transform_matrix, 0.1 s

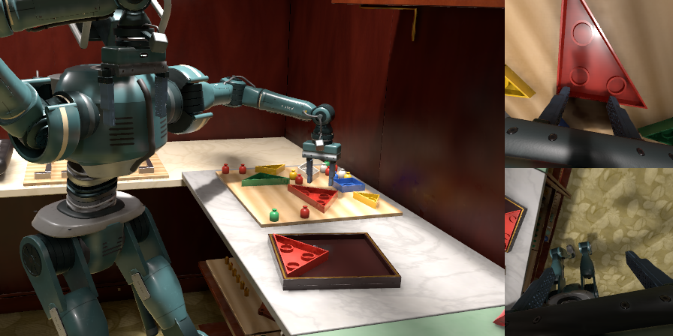R 355 -217 399, 0 0 -100, 0 -100 0, 110. L 243 630 64, 2 0 -100, -97 -23 -1, 58. Base. Camera 1165 -928 600, -59 77 -27, 79 61 3
right matrix: 1.000 0.000 0.000 0.355 0.000 -1.000 0.000 -0.217 0.000 0.000 -1.000 0.399; gripper: 0.110
left matrix: 0.226 -0.974 0.015 0.243 -0.974 -0.226 -0.002 0.630 0.005 -0.014 -1.000 0.064; gripper: 0.058
base: 0.000 0.000 0.000

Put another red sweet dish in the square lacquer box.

left matrix: 0.210 -0.978 0.015 0.238 -0.978 -0.210 -0.003 0.615 0.006 -0.014 -1.000 0.065
